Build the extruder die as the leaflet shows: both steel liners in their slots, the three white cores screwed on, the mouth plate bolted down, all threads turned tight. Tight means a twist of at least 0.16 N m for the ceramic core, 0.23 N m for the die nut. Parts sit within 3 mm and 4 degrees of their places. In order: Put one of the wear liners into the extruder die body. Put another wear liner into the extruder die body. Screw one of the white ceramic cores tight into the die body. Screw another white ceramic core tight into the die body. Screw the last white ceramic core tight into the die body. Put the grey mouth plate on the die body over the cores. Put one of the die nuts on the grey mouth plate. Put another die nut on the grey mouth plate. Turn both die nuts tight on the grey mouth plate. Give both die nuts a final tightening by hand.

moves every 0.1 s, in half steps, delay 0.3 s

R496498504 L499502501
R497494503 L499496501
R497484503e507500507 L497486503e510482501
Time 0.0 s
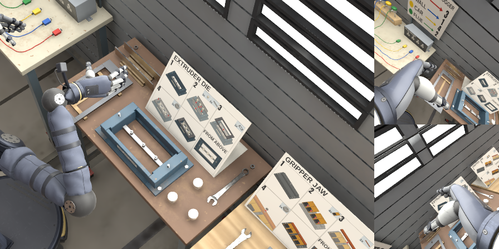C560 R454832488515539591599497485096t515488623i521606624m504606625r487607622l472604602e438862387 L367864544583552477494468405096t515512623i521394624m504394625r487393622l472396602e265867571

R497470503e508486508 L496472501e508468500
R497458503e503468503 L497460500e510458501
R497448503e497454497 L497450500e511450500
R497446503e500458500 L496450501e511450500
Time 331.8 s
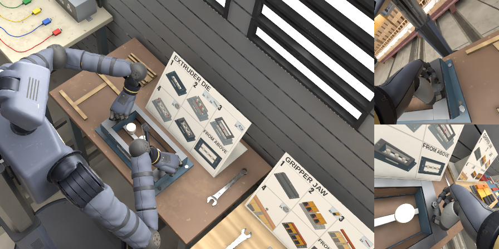C560 R507940450500600500600500502008t515531606i518562607m507545563r490542556l478542551e491911368 L457940507500600500557500582012t522473608i518436608m506455563r490458556l478458551e401887535

R503500500500490500500t501501499i500499500r500500502l500500502 L500496497r500501504l500500502
R501494504500466500500r500500502 L500484497r500500502e482478521
R503490506500446500500r500499503 L500472497m500500501r500500502e484468527
R504488501501436501500r500500502l500500501 L501468496l500500502
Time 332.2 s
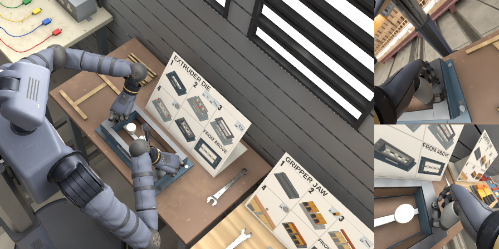C560 R507940450500600500600500502016t516525607i517569607m507543572r490541563l478540556e491911368 L457940506500600500557500582016t518475607i517431607m506457571r490460563l478460556e401887535

R503486500501432501500 L500474497
R504484499501430501500r500500501l501500501
R504486499501432501500 Ll501501501
R504486499501438501500
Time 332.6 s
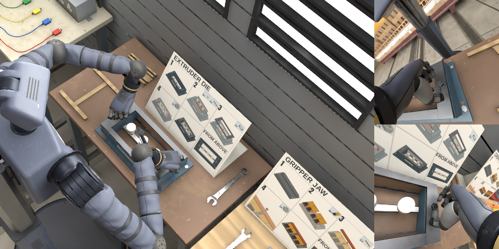C560 R507937451500600500593500536015t517526606i517568607m507543574r490540565l478540558e497904360 L457934506500600500557500582016t517475607i517431608m506457574r490460566l478460558e401882537

R504490499501452501500l500499501
R503496497501476501500
hold
hold
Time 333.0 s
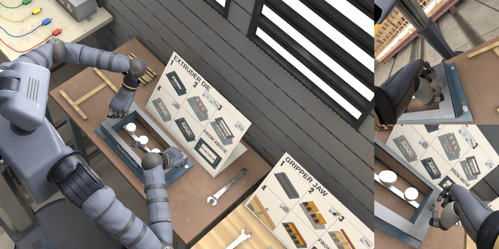C560 R507933452500600500564500577015t517526606i517568607m507543574r490540566l479540559e503890349 L457932506500600500557500582016t517475607i517431608m506457574r490460566l479461560e401882538

hold
hold
hold
L503502500
hold
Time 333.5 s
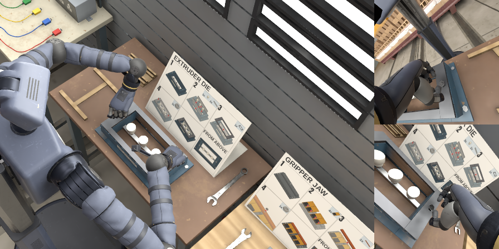C560 R507932452500600500556500583015t517526606i517568607m507543574r490540566l478539560e505887348 L457933506500600500557500582016t517475607i517431608m506457574r490460566l479461560e401882538

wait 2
R503508497500478500500
R501512499500456500500
R503514500500446500500
R503516500500444500500
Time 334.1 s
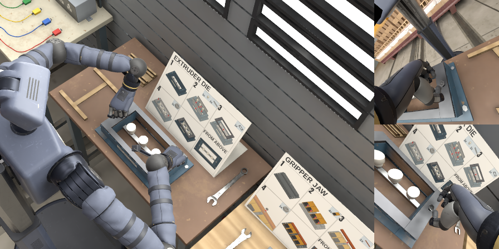C560 R507932452500600500556500583015t517526606i517568607m507543574r490540566l478539560e505887348 L457933506500600500557500582016t517475607i517431608m506457574r490460566l479461560e401882538

R504516499500442500500
R503514497500442500500
R501514499501448501500
R503516500501456501500
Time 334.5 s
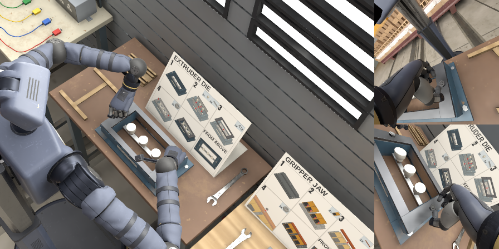C560 R507935452500600500517500599015t517526606i517568607m507543574r490540566l478539560e509879346 L457933506500600500557500582016t517475607i517431608m506457574r490460566l479461560e401882538

R501520499501474501500
R501522499500490500500t500504500i500496500
R501518496t500505500
Ri500495500
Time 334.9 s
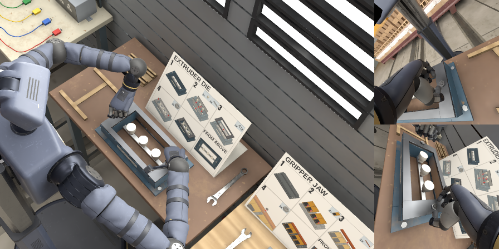C560 R507937452500600500484500599015t517526606i517568607m507543574r490540566l478539560e510878348 L457933506500600500557500582016t517475607i517431608m506457574r490460566l479461560e401882538

Ri500496500
Ri500496500
Rt500501500i500496500
Rt500503500i500496500
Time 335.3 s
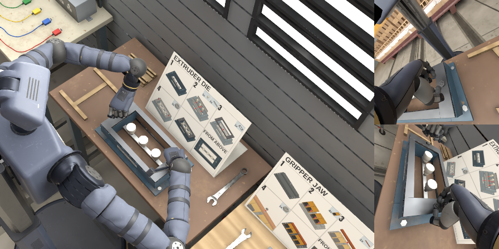C560 R507940453500600500479500598009t517530606i518564607m507543574r490540566l478539560e510879349 L457932506500600500557500582016t517475607i517431608m506457574r490460566l479461560e401882538

Rt500501500i500500501
Rt501507497i501494497m500500499r500500498l500500499
Rt502514492i503487492m500500497r500500497l501500497
Rt503520489i504481488
Rm500500497r500500497l501501497
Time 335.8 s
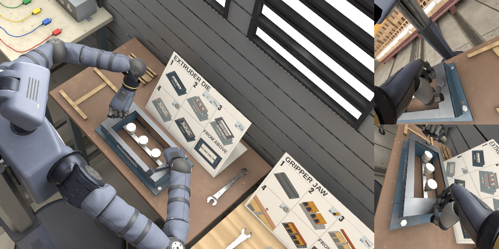C560 R507940453501600500480500598006t517531607i518561608m507543574r490540566l478539560e510879349 L457933506500600500557500582016t517475607i517431608m506457574r490460566l479461560e401882538

R500504497500502500500t502520489i503480488m500500497r500500497l501501497
R500504497500518500500m500500497
R501506496500534500500i504480487m500500497r500500497l500500498
R504506496500542500500m500500497l500500498
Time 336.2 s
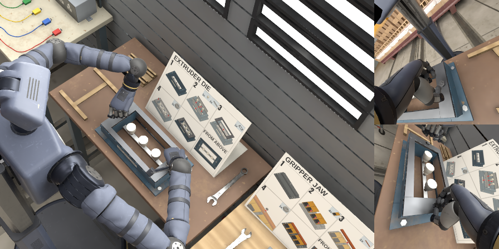C560 R508940453501600500480500598004t518533606i519560608m507543570r490540563l479539556e510879349 L457933506500600500557500582016t517475607i517431608m506457574r490460566l479461560e401882538

R504506496500544500500
R506506494500544500500t506521488m500500497r500501497l500501498
R507506496500546500500
R506506494500546500500e487540518
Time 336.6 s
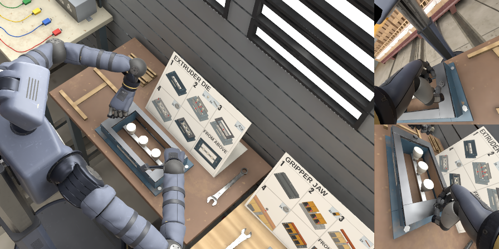C560 R507940452501600500504500600004t514533606i518560608m507543566r490540559l479540553e509879347 L457932506500600500557500582016t517475607i517431608m506457574r490460566l479461560e401882538

R506506494500546500500m500501498r500501499l500501499
R507506493499546501500 L504502499
R507506493499546501500
R507506493500546500500t510521487m500501500r499501499
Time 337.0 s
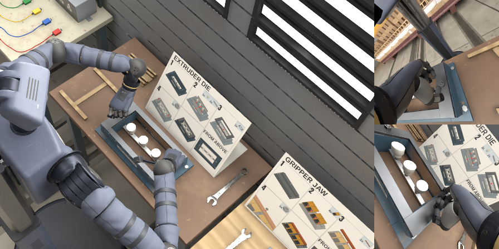C560 R507940452501600500536499593004t513533607i518561608m507543564r490541557l479541552e506884346 L457933506500600499557500582016t517475607i517431608m506457574r490460566l479461560e401882538

R508506492499546499500
R507506490499548499500
R508506489500548500500t514521486r500501500
R508506489500548500500
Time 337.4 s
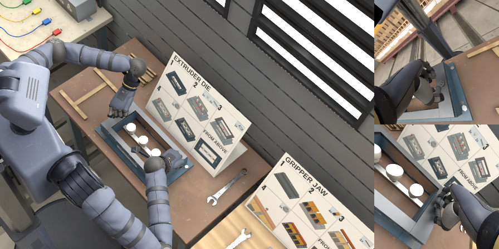C560 R507940453500600500563500577005t509533607i519561609m507545563r490542556l478542551e502891349 L457933507500600499557500582016t517475607i517431608m506457574r490460566l479461560e401882538

R508506489499544499500
R507506487499530499500t517522486
R499506501t511521487i504483488
hold
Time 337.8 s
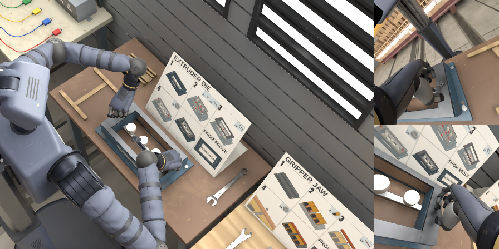C560 R507940452501600500585500552004t510533607i519560608m507545563r490543556l478542551e498900354 L457933507500600499557500582016t517475607i517431608m506457574r490460566l479461560e401882538

R494504508
R500502503500500500500 L499504504 B500500500
hold
R499502504
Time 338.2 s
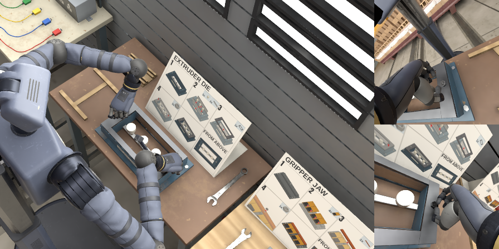C560 R508940450501600500590499544002t515535606i518558607m507545563r490543556l478542551e496903356 L457932506500600500557500582016t517475607i517431608m506457574r490460566l479461560e401882538

hold
R500502500500500500500
hold
Rt502517489i503487493
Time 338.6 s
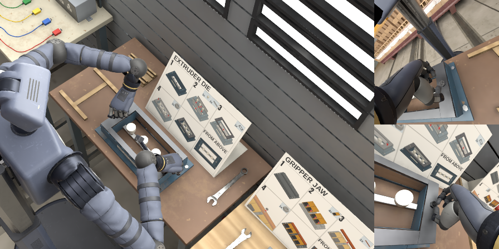C560 R509940449501600499590499544000t517536606i519557607m507545563r490543556l478542551e496903356 L457933506500600500557500582016t517475607i517431608m506457574r490460566l479461560e401882538

hold
Rt502517490
Rt502512492i502491494m500500501l500500501
Rt501500498i500503499m500498504r500498503l500500503
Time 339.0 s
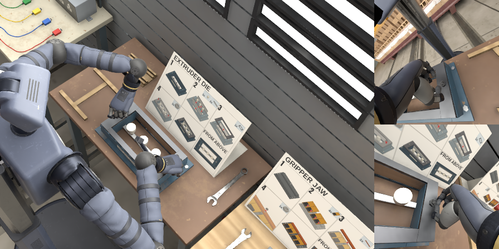C560 R509940448502600499590499544000t518540604i520551604m507545563r490543556l478542551e495902355 L457932506500600500557500582016t517475607i517431608m506457574r490460566l479461560e401882538

Rt500488502i498515502m500499506r500499505l501498506
Rt499484503i497519503m500499509r500498508l501498507
Rt500484504i497517503
Rt500490501i499507501m500500505r500499505l500499503
Rt500497500r500500502
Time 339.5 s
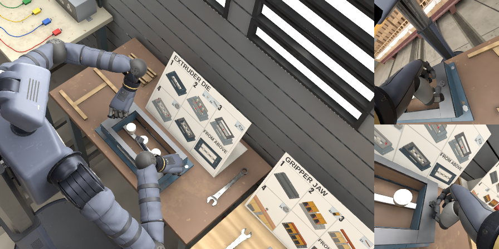C560 R509940449502600499590499544000t517539603i519555605m507544566r490541559l478541554e496902355 L457933506500600500557500582016t517475607i517431608m506457574r490460566l479461560e401882538

R503504494t500500499i500499500 L504502496
R503494500500480503500
R497482508500452503500t500501500 L501502499
R496472510501436501500t500501500i500499500
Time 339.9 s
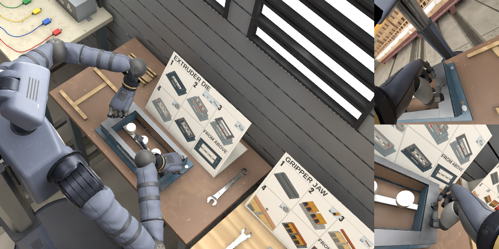C560 R508940450501600499590499544019t517523607i517570608m507544574r490540566l479539559e496903356 L457933507500600500557500582016t517475607i517431608m506457574r490460566l479461560e401882538

R497470506501432501500
R503478500501450501500
R503492497501478501500
R503500497
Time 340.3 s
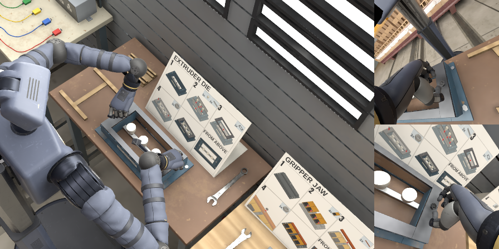C560 R507936451500600499573500568017t517524606i517569608m507544574r490540566l478539559e500895351 L457933506500600500557500582016t517475607i517431608m506457574r490460566l479461560e401882538

hold
hold
R503510497500488500500
R503518497500470500500
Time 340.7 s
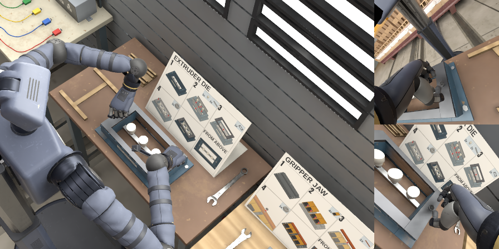C560 R507933452500600500556500583016t517525606i517569608m507544574r490540566l478539559e504889348 L457933506500600500557500582016t517475607i517431608m506457574r490460566l479461560e401882538

R501524499500460500500
R501526499501462501500
R503526500501476501500
R501526499500490500500i500499500
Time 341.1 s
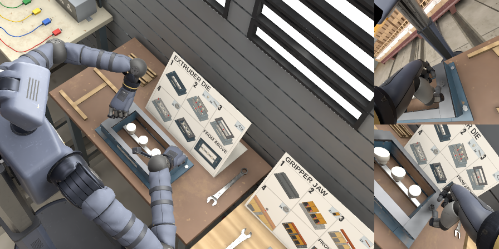C560 R508934452500600500547500588016t517525606i517569608m507544574r490540566l478539559e504887347 L457933506500600500557500582016t517475607i517431608m506457574r490460566l479461560e401882538

R500520497t501504500i501495500
hold
Rt501504500i501495500
Rt500503500i500495500
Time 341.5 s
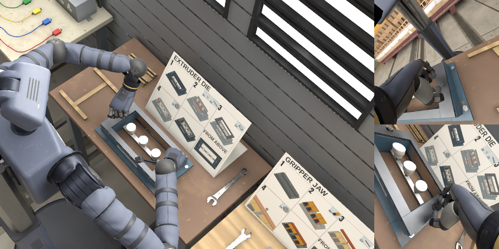C560 R508939452500600500529500596016t517525606i517568608m507544574r490540566l478539559e505885346 L457933506500600500557500582016t517475607i517431608m506457574r490460566l479461560e401882538

Ri500495500
Rt500502500i500495500
Rt500503500i500501500
Rt500503498i501496498
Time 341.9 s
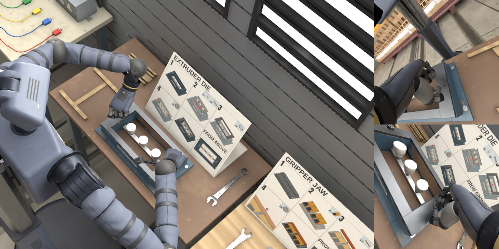C560 R507940452500600500529500596009t518529606i518562608m507544574r490540566l478539559e505885346 L457933506500600500557500582016t517475607i517431608m506457574r490460566l479461560e401882538

Rt501511494i502489493m500500498r500500498l501501498
Rt502517490i504482488m500500497r500500497
Rt502518490i504480487m500500497l501500497
Rt503520489i505479487m500500497r500500497l500500498
R503504497501510501500m500500497r500500497l500500498
R503504497501528501500m500500497l500500498
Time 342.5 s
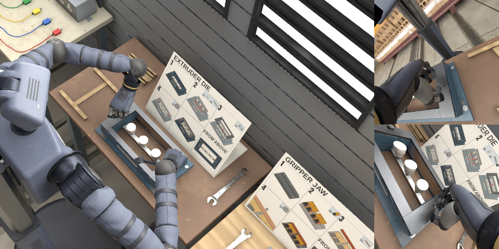C560 R507940452500600500529500596005t517532606i518560608m507544572r490540564l479540558e505885346 L457933506500600500557500582016t517475607i517431608m506457574r490460566l479461560e401882538

R503504494500540500500m500500497r500500497l501501498
R503504494500542500500
R506506494500542500500i505479485m500500497r500501497l500501498e482550535
R506506494500544500500e482552541
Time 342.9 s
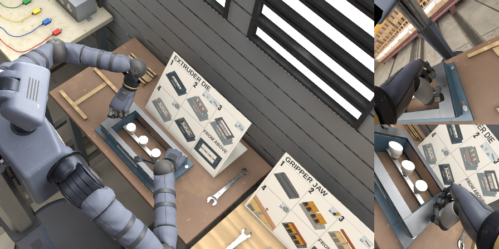C560 R507940452500600500538500593005t516532606i518560608m507544568r490540561l479540555e504887346 L457933506500600500557500582016t517475607i517431608m506457574r490460566l479461560e401882538

R507506493497544500500m500500497r500501498l500500498
R507506493497544500500
R506506492500546500500t510520487m500501498r500501499l500501498
R507506490500546500500
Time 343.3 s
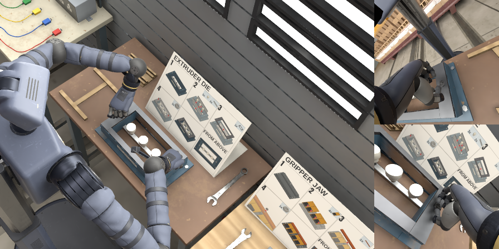C560 R507940452500600501564499577005t512533607i519561609m507544565r490541558l479541553e500894349 L457933506500600499557500582016t517475607i517431608m506457574r490460566l479461560e401882538

R508506489500546500500t512521487r499501499
R508506489499546499500
R508506486497544500500
R507506482499544501500
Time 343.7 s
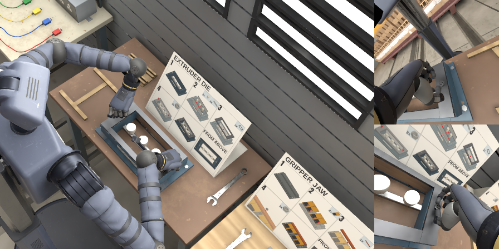C560 R506940453500600501585500553005t510533607i519561609m507545563r490542557l478542551e495903356 L457933507500600499557500582016t517475607i517431608m506457574r490460566l479461560e401882538

R506506480499544501500e479534561
R506506480497544500500t503520487i504480486r500501500e482530561
R504504479497534500500
hold
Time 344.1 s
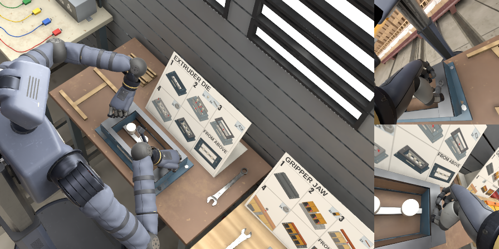C560 R506940454500600501597500524005t517532607i519559608m507545563r490542556l478542551e490911364 L457933507500600499557500582016t517475607i517431608m506457574r490460566l479461560e401882538

hold
R501500490500500500500
hold
Rt502517490i502487493
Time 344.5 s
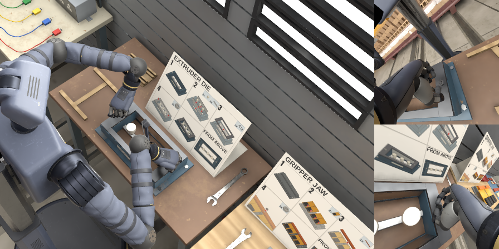C560 R506940454500600501600500502004t514533607i519558608m507545563r490543556l478542551e487915371 L457933507500600499557501582016t517475607i517431608m506457574r490460566l479461560e401882538

hold
Rt502516491
Rt502518489i503485490
R504506487
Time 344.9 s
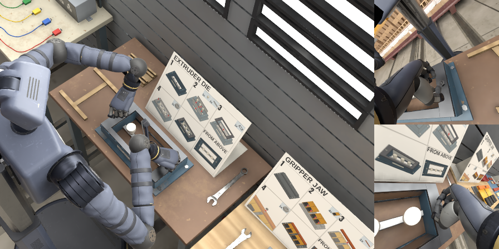C560 R506940454500600501600500502000t519539603i520550604m507545563r490543556l478542551e487915373 L457933507500600499557500582016t517475607i517431608m506457574r490460566l479461560e401882538

R503502494500500500500t502519488i503484489
hold
Ri504485488
Rt502518487
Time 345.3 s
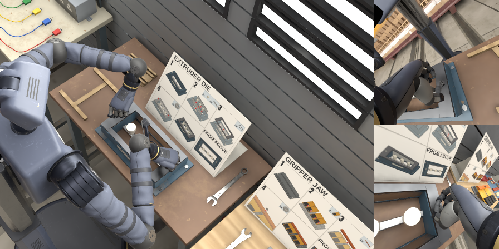C560 R506939454500600501600500502000t519540605i520549605m507545563r490543556l478542551e487915373 L457933507500600499557500582016t517475607i517431608m506457574r490460566l479461560e401882538

R501502496500500500500
Rt502517487i504486488
Ri504487488
Rt502516487
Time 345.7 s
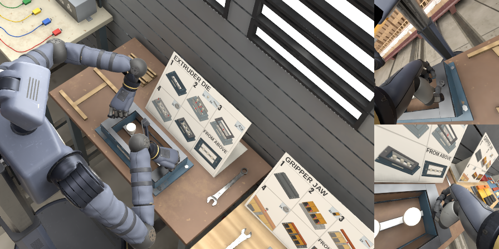C560 R506939455500600501600500501000t518540605i520549606m507545563r490543556l478542551e487915373 L457933506500600499557500582016t517475607i517431608m506457574r490460566l479461560e401882538

Ri504488488
Rt502514487i504489489
Rt501507492i502496494m500500502r500499502l500499501
Rt499492500i499512501m500499507r500496504l501498505
Rt498480502i498524504m499500507r500498508l501498508
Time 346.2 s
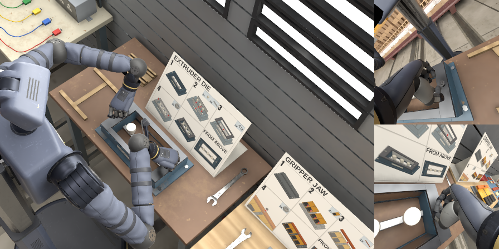C560 R506939454500600501600500501000t519540604i520550605m507545563r490543556l478542551e487915373 L457933506500600499557500582016t517475607i517431608m506457574r490460566l479461560e401882538

Rt498479504i498524506m499499509r500499507
Rt499486502i499514503
R503502497500496500500t500497501i500503501r500500502l500500502
R504502487499476501500i499498499r500500502
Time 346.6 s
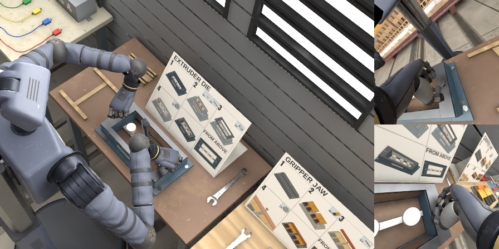C560 R506939454500600501600500502012t517528604i518566607m506544569r490540562l479539557e487915373 L457933506500600500557500582016t517475607i517431608m506457574r490460566l479461560e401882538

R507500479499452501500t500503500r500500501
R508494480500438500500t500502500i500498499
R506488492500432500500t500502500i500498500
R504484499500430500500e542448463
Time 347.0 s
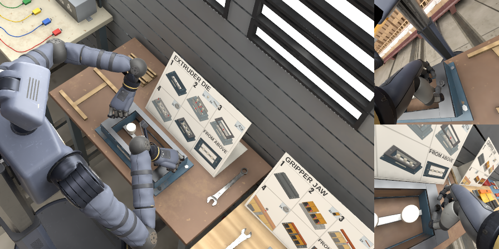C560 R506938453500600500599500514022t517521606i517572608m506543574r490540566l479539559e488914371 L457933507500600499557500582016t517475607i517431608m506457574r490460566l479461560e401882538

R503484500501432501500t500502500e542444466
R503486500501436501500i500499500
R503488497501442501500 L501502499
R504494496501464501500i500499500
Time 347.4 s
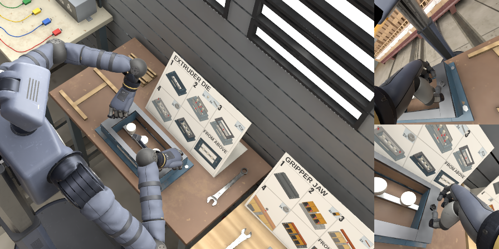C560 R507935452501600499576500565019t517523606i517570608m506543574r490540566l479539560e499898353 L457933506500600499557500582016t517475607i517431608m506457574r490460566l479461560e401882538

Rt500501500i500499500
hold
hold
hold
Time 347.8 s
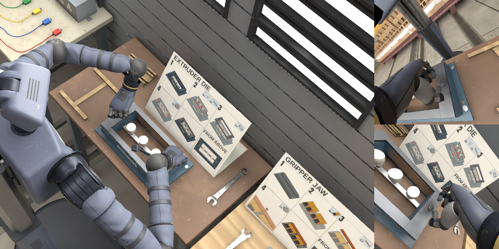C560 R507932452500600500555500584017t517525606i517569608m506543574r490540566l479539560e503890348 L457933506500600500557500582016t517475607i517431608m506457574r490460566l479461560e401882538

hold
R492494508 L499486510e477480520
R479488524500496500500 L493472521501496499500e467464533
R469490537500474500500 L489470528503480492500e439470538
R458498545500452500500 L487476530501462484500e409486537
